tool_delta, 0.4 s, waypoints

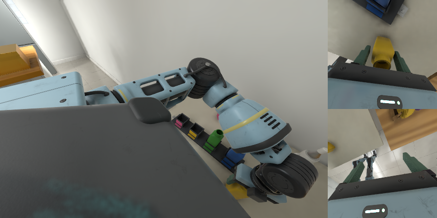R 413 309 -252, 1 100 0, 52 -1 -85, 110. L 279 486 66, 0 100 1, 85 0 -52, 66. Base. Head 58 47. Camera 560, 0 73 69, 100 0 0

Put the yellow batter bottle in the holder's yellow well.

R500500500 L500500499500500500478 B500500500
